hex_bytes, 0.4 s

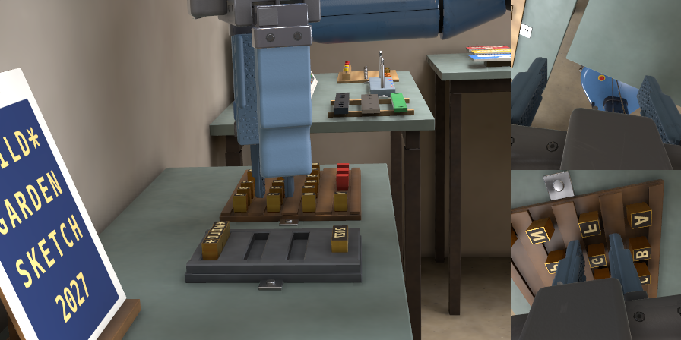R 14 271 1100, 0 100 0, -99 0 12, 28. L 5 97 521, 0 100 0, -14 0 99, 94. Base. Camera 1125, -1 22 98, 100 5 0

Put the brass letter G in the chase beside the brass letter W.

7FD7F7808800800800FFF800800800800800800000800800800
